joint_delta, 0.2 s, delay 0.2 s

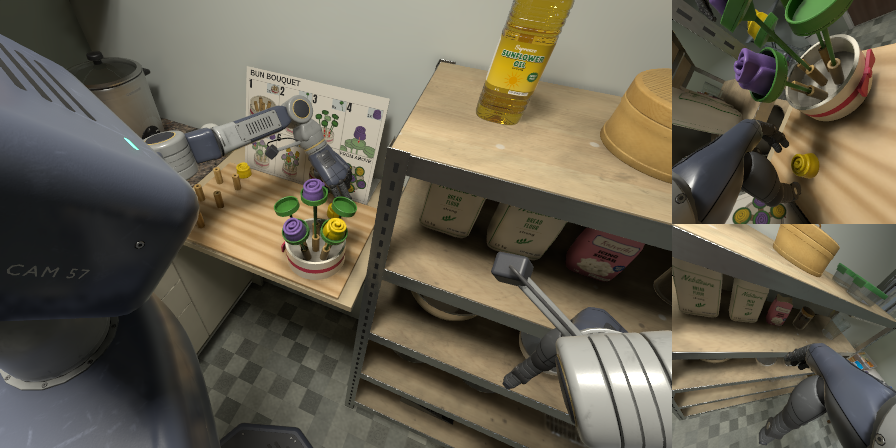R joints 71 93 -51 121 81 -94 61, 421 -241 285, 9 14 -99, 98 -18 7, 96, tips 15 -12 123, 21 106 124, 4 106 125, -13 107 122, -28 104 102. L joints 55 79 -80 57 113 -81 -100, 566 317 77, 25 -2 -97, 6 100 0, 53, tips 15 -13 125, 23 -81 125, 7 -81 125, -10 -40 66, -21 -39 60. Torso joints 620. Base. Camera 97 -196 699, 47 50 -72, 75 -66 3

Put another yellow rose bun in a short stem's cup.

Rt500500500 L501494499500496504497501t500500500i500500500m500500500r500500500l500500500 B500500500
